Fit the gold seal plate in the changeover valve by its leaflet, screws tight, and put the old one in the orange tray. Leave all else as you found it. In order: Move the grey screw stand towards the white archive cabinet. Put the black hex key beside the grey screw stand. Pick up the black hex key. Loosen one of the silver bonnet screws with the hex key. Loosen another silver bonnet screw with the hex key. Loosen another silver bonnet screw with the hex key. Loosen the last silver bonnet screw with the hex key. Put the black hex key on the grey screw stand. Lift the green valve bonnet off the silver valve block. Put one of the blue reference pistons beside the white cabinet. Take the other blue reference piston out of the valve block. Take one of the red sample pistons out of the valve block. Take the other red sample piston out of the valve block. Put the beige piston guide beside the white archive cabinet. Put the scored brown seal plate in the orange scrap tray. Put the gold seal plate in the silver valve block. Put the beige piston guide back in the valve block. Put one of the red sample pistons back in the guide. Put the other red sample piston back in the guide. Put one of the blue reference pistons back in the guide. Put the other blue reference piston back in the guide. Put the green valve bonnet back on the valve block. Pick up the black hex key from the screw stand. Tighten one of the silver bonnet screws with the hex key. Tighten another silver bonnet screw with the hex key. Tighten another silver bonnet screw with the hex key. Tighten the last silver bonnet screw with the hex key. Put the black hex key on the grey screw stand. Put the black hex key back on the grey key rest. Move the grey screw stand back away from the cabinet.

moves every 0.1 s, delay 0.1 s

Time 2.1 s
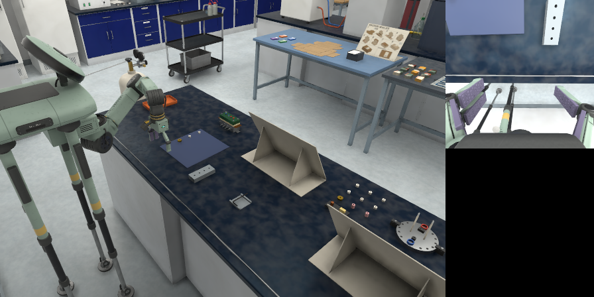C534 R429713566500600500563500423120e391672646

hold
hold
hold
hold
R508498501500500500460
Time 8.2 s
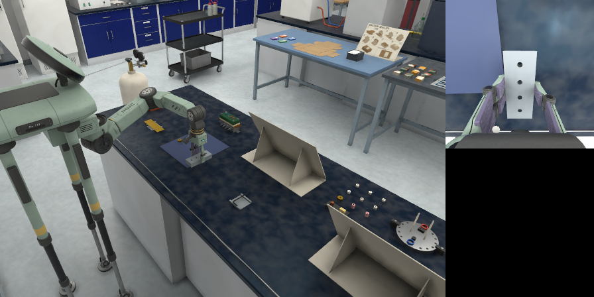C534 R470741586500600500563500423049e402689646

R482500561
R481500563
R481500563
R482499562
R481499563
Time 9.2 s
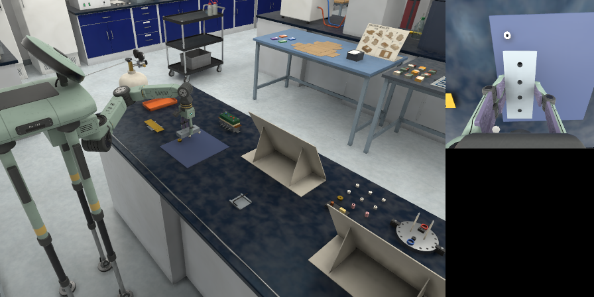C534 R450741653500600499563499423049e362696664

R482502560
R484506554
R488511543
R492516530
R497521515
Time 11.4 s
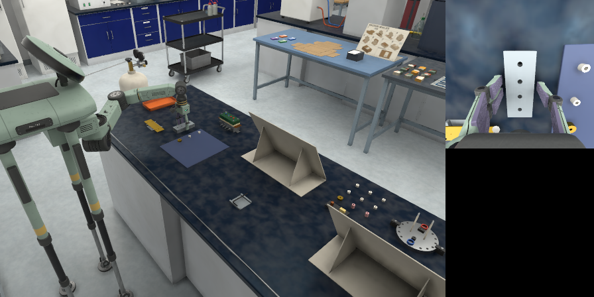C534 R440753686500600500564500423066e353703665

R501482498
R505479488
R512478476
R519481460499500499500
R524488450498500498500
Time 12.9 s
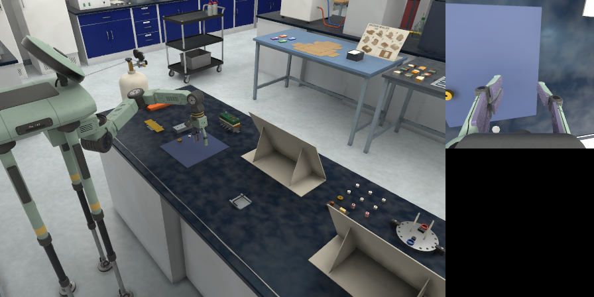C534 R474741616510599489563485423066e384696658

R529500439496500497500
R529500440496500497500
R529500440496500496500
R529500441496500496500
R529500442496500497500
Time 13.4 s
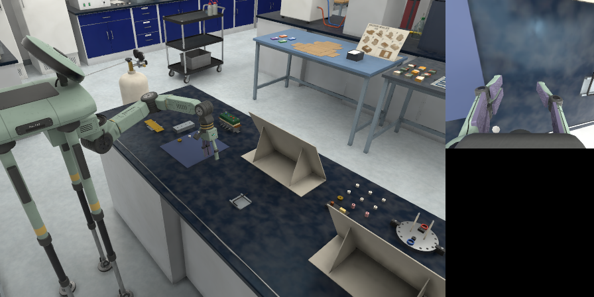C534 R489741584515597482562477425066e405696646

R529500441496500497500
R529500440497500496500
R529500440497500496500
R529500441496500496500
R528500444496500496500
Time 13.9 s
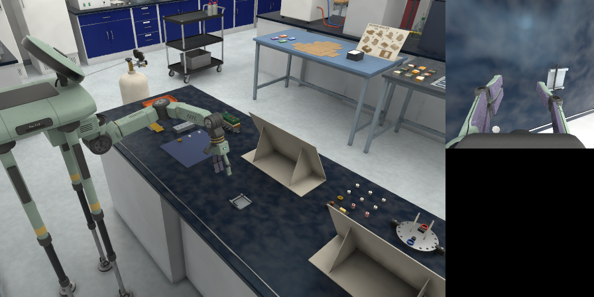C534 R504740552519595476560470426066e423697627

R525500451
R520500460
R515502471
R510503482
R506502493
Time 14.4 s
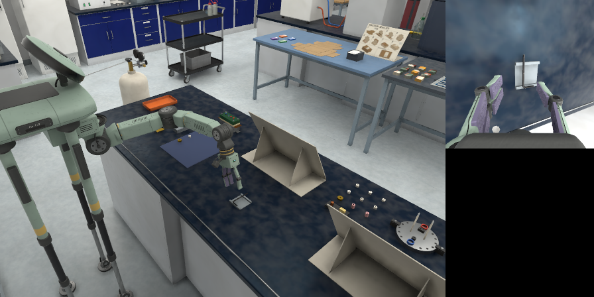C534 R515741530521594474559466427066e434697606

hold
R501500501
hold
R500500500
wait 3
R501504499500500500460
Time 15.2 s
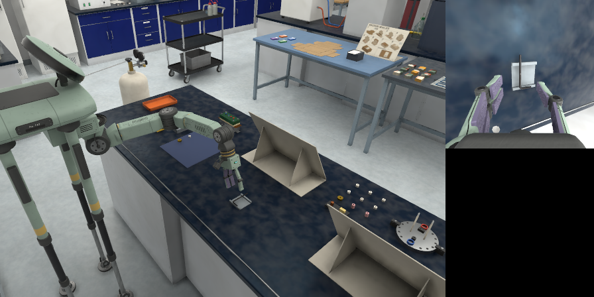C534 R516741529522594474559466427066e435697604

R502509497500500500460
R503514495500500500460
R503515495500500500460
R503516495499500500461
R504516495
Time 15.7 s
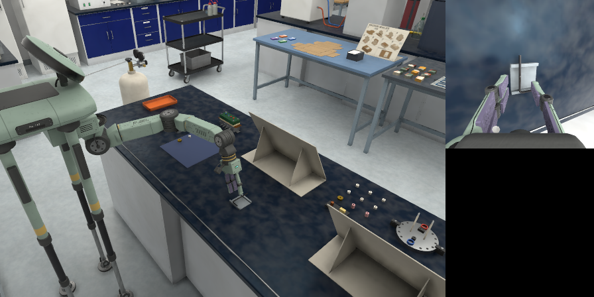C534 R517747527522594474559466427039e436700603

R504515495
R503513496
R502510497
R501507498
R501504499
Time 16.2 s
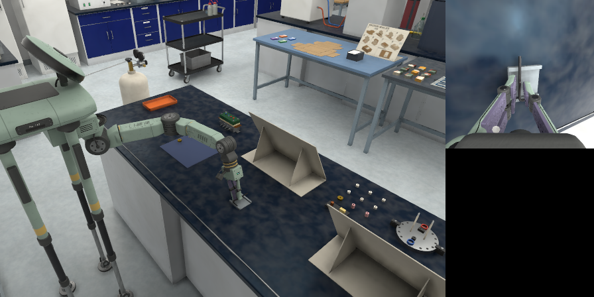C534 R518754525522594473559465427013e437704601

hold
hold
hold
R500500500500500500487
hold
hold
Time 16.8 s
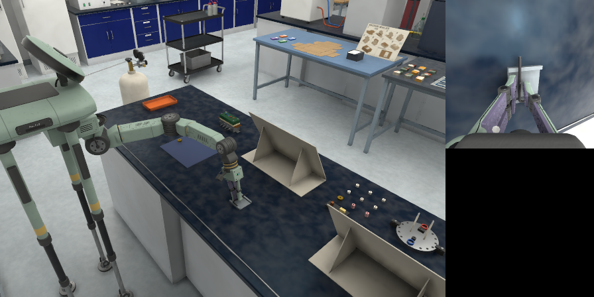C534 R519755525522594473559465427010e437704600

hold
hold
hold
hold
hold
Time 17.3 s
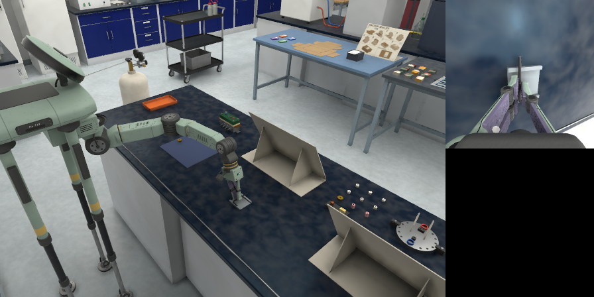C534 R519754525522594473559465427004e437704601

hold
hold
R500498500
R500494499
R500490499
R499485501500498500500
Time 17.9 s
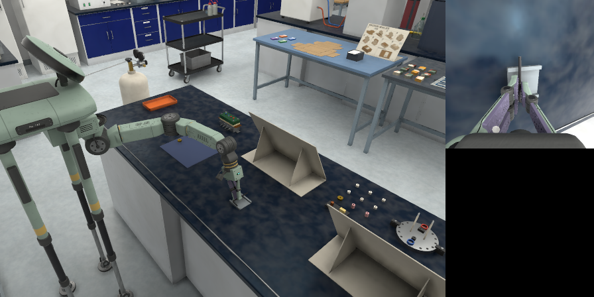C534 R519753525522594473559465427004e437704600

R496478508500490500500
R490471517501481500500
R481469531501473501500
R474473543500468502500
R470480552500465502500
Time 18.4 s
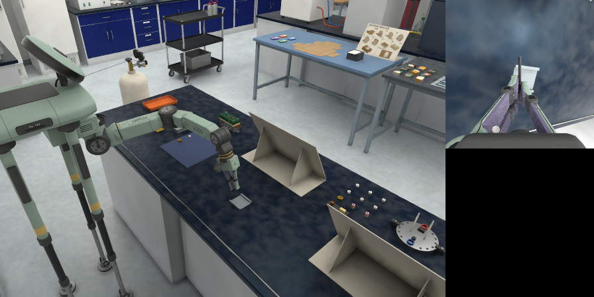C534 R514741531528594480576466444004e434694607

R467486555501463503500
R465492556501463504500e472481535
R465496556501463504500e472485532
R465499558500463505500
R465500557499463506500
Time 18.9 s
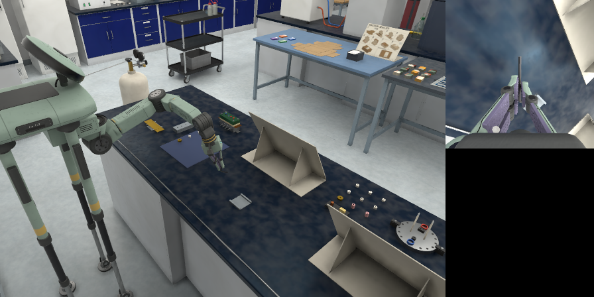C534 R497734560531595501595469503004e419683628

R464500557498463507500e472501529
R464500556497463507500e473509529
R464501557496463508500e469507529
R464500556495464508500
R463500556492464508500
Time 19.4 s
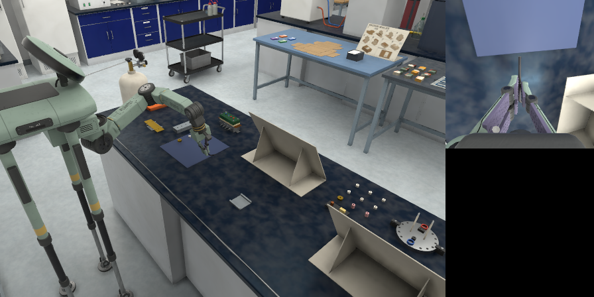C534 R478734590516598512574480564004e402683644

R464500556490464507500
R465500554488466507500e450503525
R464500556485466506500e445505523
R464500556482468504500
R465500555480469502500
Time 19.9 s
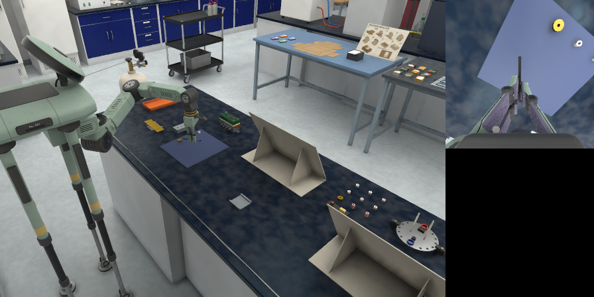C534 R459734619500600497522503597004e377684657

R466500553478472500500
R466499554475473498500
R466499554472477495500
R467499553471481492500
R468499552470485489500
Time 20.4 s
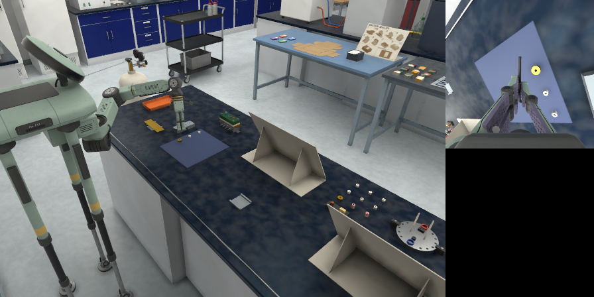C534 R440734648513589457474545585004e345700665

R469500550471488487500
R473503543474493488500
R478506535478496489500
R486509524484498492500
R492511514490499494500
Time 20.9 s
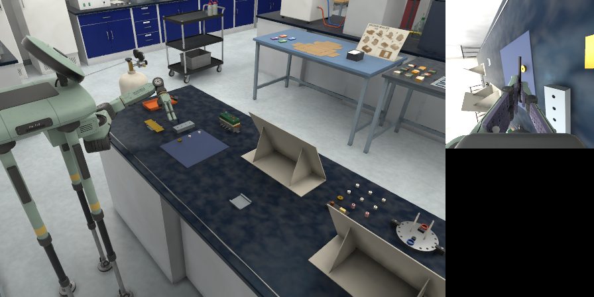C534 R425734672540552425475585546004e331722663

R497512505495501497500
R499511501
R500506500
hold
R501500500
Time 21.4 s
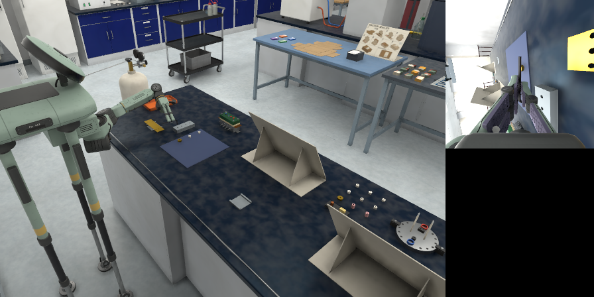C534 R422739676543542420480591537004e332728662

hold
hold
hold
R500506501503500502500
R500512501505500503500
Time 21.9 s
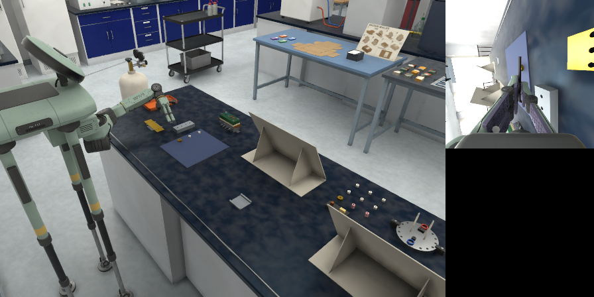C534 R422740676543543420480590538004e333728662

R500512500504500502500
R500508499502500501500
R500503499
hold
hold
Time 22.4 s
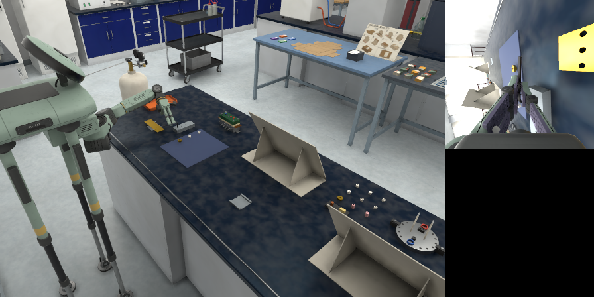C534 R422744676541548423477588542004e332728662

R500500500
R500502500
R500504500
R500504500
R500504500
R500504500
R500505500
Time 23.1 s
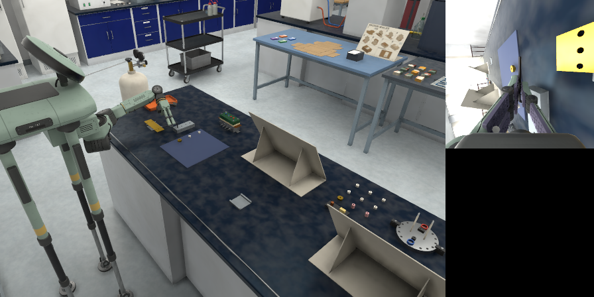C534 R422746676541548423477588542004e332729662

R500505500
R500504500
R500504500
R500504500
hold
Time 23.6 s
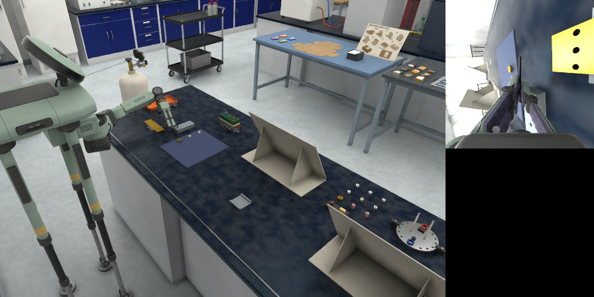C534 R423748676542548423477588542004e332730662

hold
hold
R500500500500500500510
R500500500500500500507
hold
hold
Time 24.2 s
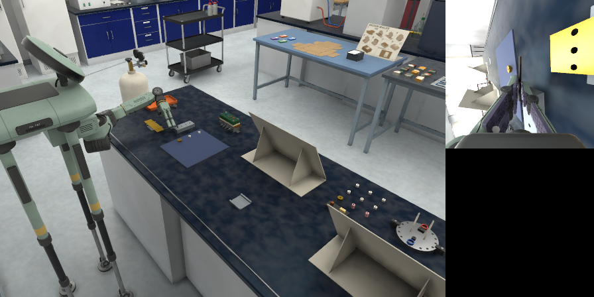C534 R423749676542548423477588542010e332731662

hold
hold
R499499502
R497497505
R496496507
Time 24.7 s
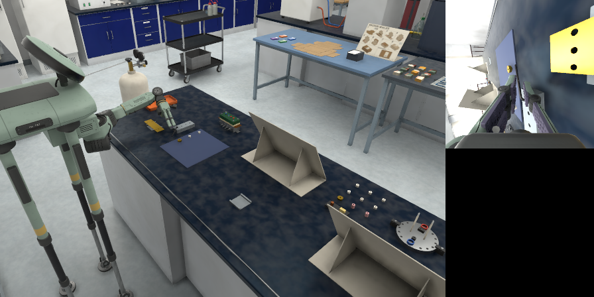C534 R422748676542548423477588542013e332730662

R496495508
R497496506
hold
hold
hold
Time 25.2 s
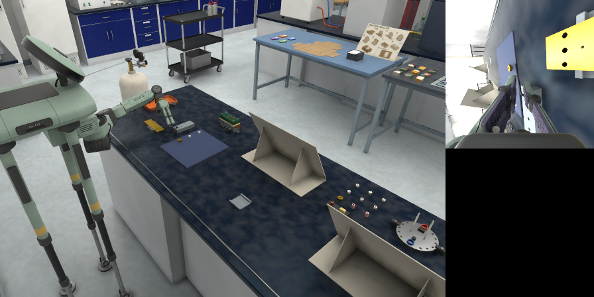C534 R421747679542548423477588542013e333729662

R500500500500500500531
hold
hold
hold
hold
hold
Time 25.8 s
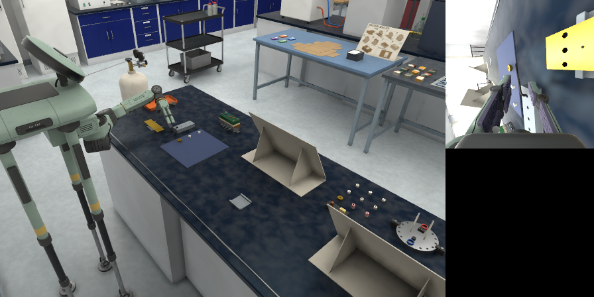C534 R421747679542548423477588542038e333729662

hold
hold
R500499501503500501500
R500498501507500503500
R500495500513499506500
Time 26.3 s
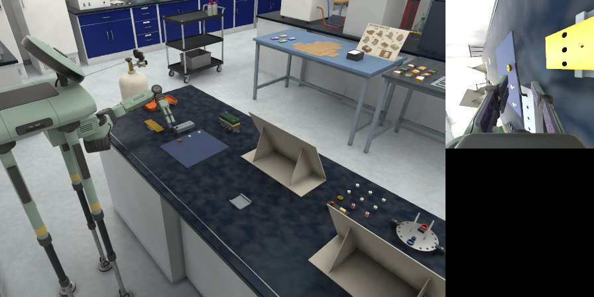C534 R421746679541550424476586545044e333728662

R501493500519498509500
R502491500524496511500
R504490500528494513500
R506490500529491515500
R508490499529487516500
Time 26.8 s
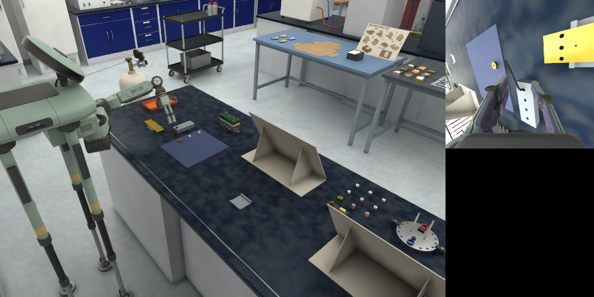C534 R422742679532583454458556571044e327714662

R509491499526482517500
R510493498523478516500
R511494497518474515500
R511497497512471512500
R511498497507471509500
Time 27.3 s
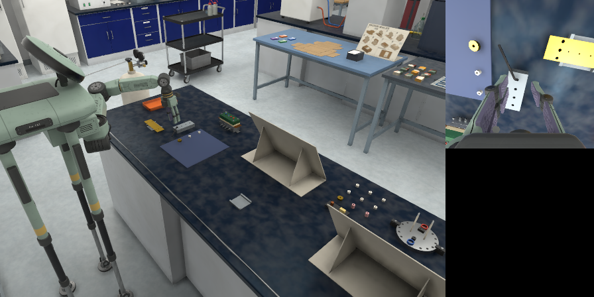C534 R427739678512599501421509561044e330688660

R510500496504474505500
R507501497502480502500
R505502498501485501500
R502502500500491501500
R501501500
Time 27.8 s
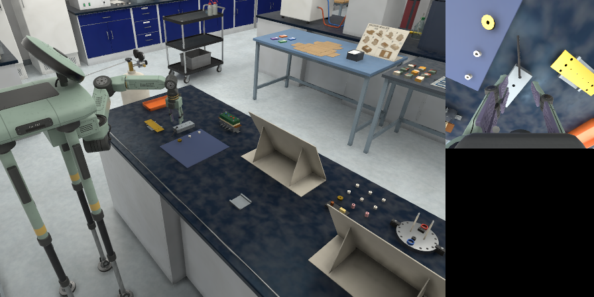C534 R431739677502600509404500527044e340679659

hold
hold
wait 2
R499504498502500499470e496506502
R498509496505499498500e493511503
R498514495507499498500e491515504
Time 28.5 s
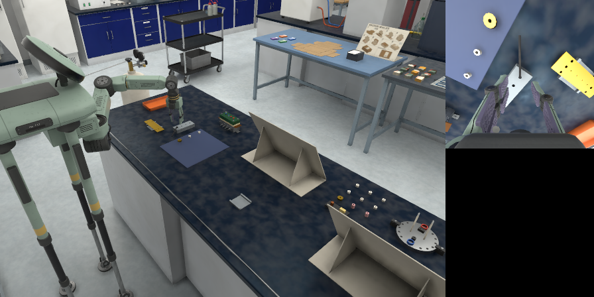C534 R431740677502599510403499526043e340680659

R498516495507499498500e492512503
R499515496506499498500e494506501
R499514497504500499500
R500510500502500499500
R500507501
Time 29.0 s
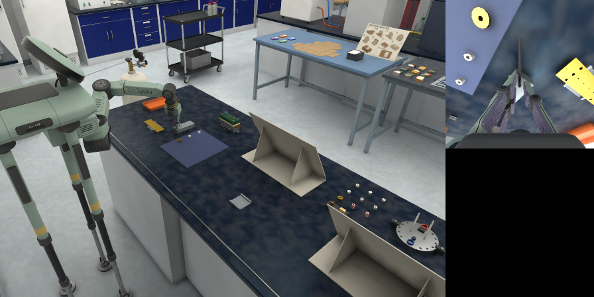C534 R430747675505598521403500524014e337685660

R500504501
hold
hold
R500500500500500500486
hold
hold
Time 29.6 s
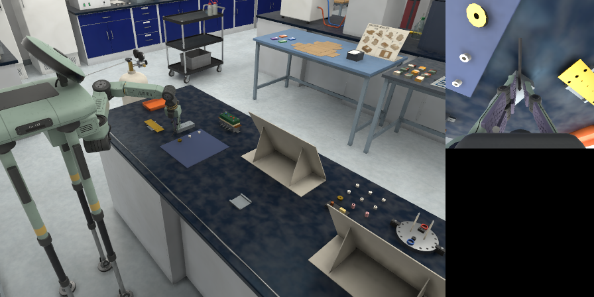C534 R431749675506598521403501524014e337686661

hold
hold
hold
hold
hold
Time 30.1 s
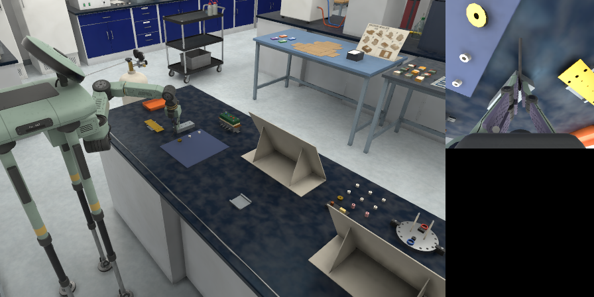C534 R431749675506597521403501524004e337686661

hold
hold
R501493502492500502500
R501486504486500504500
R501484504489500503500
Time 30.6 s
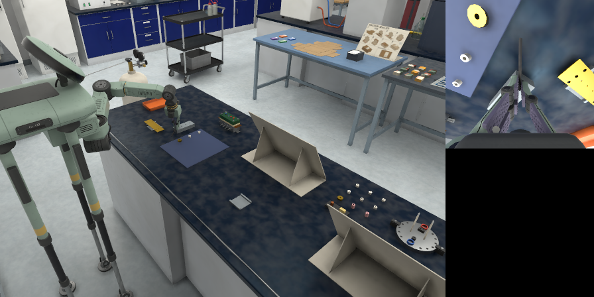C534 R431748675505598518403500524004e337686661

R500485502495501502500
R500483499499506501500
R501481497500514500500
R501475491500523500500
R500469484499530500500
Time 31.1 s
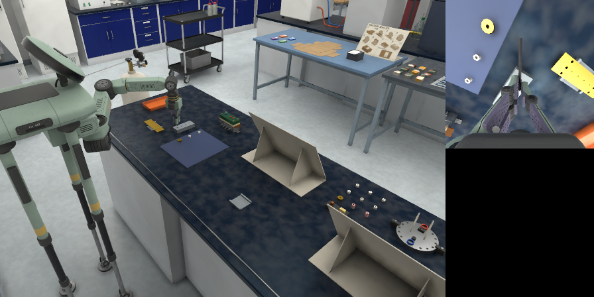C534 R431739676502600507406500534004e340684661

R500465474499538501500
R501466465499542501500
R502469458499545501500
R502473454499546501500
R502477452499545502500
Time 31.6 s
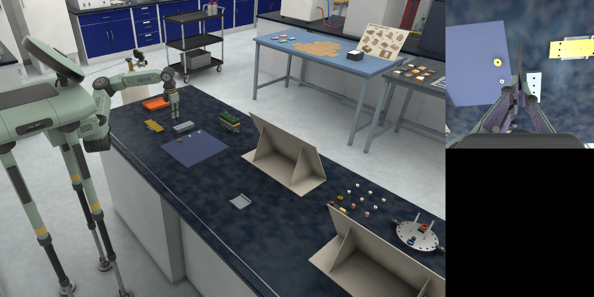C534 R431722661505600503449500586004e340681659

R502480450499546502500
R501483449500546502500
R501486449500546502500
R502489449500545502500e521492498
R502491446499546502500e524491497
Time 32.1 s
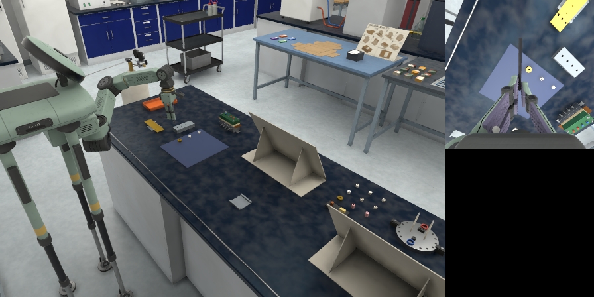C534 R432711635504600500529499596004e348680660

R502492446500545501500
R502494447500545501500
R502496449500544501500
R501498451500542501500e531492491
R501500457500537501500e525487489
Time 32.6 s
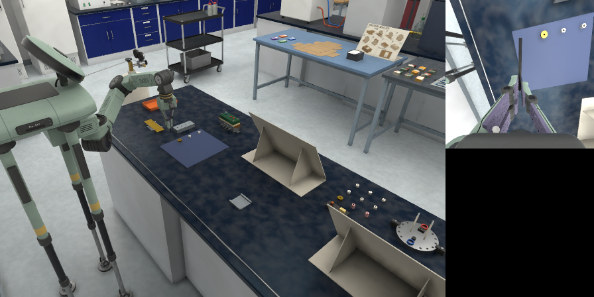C534 R433708607501600499591500542004e365678658

R501501464500531500500
R501502475500522500500
R501503483500515500500
R500502491500507500500
hold
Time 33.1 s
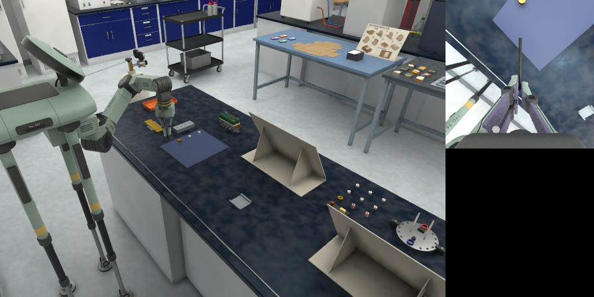C534 R433708590500600500600500492004e377676654

hold
R501500501499500500500
hold
R500500500
hold
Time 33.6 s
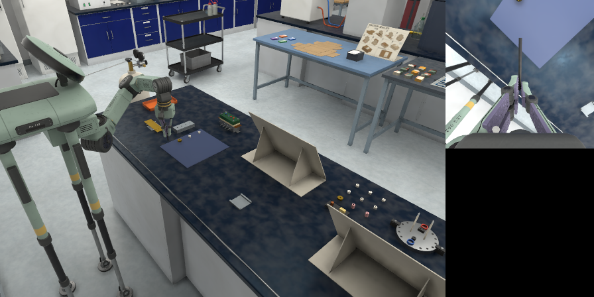C534 R433708589500600499600500490004e378676654

hold
B500500501
B500501505
B500503514
B500506524
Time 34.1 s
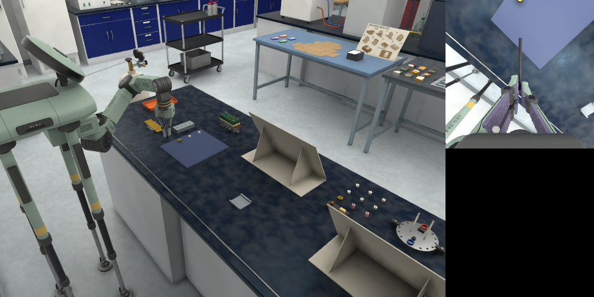C534 R433708590500600500600500491004e377676655

B501509535
B501511544
B501513553
B500514560
B500516567
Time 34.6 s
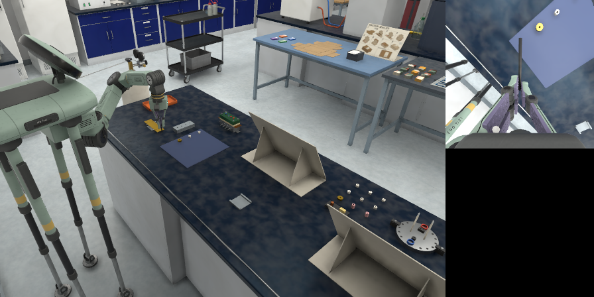C534 R420708613500600500600500507004e358676667

B500517571
B500518575
B500519579
B500520581
B501519579
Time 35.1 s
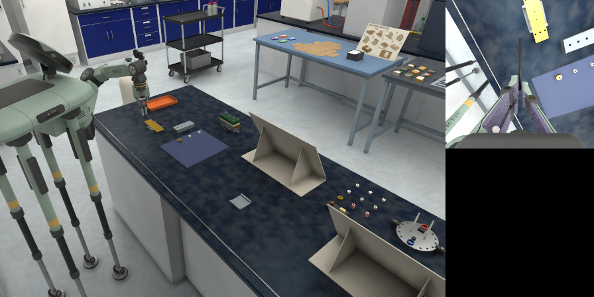C534 R389708648500600499594500533004e316676682

B501519579
B500518576
B500517571
B500516565
B501515560
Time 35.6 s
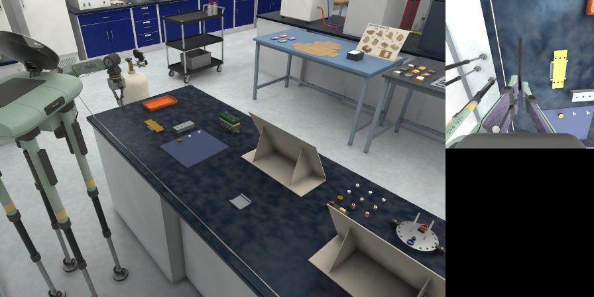C534 R346708675500600499580500560004e261676686

B501512550
B500510543
B500508532
R501499500501500501500 B500506524
B500503513
